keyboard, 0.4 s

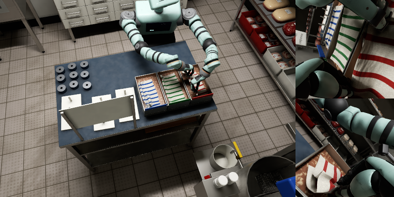R 266 1126 831, 17 98 -5, 96 -16 22, 0, tips 12 33 106, 19 42 106, 3 42 105. L 301 1128 710, 16 91 -38, 96 -7 26, 0, tips 11 -36 105, 20 -42 106, 4 -43 106. Base. Camera 2075, 0 87 50, 100 0 0

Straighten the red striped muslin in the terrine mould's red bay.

R> a8 f7 s2 k1 q1 j3 L> a8 f8 s2 j1
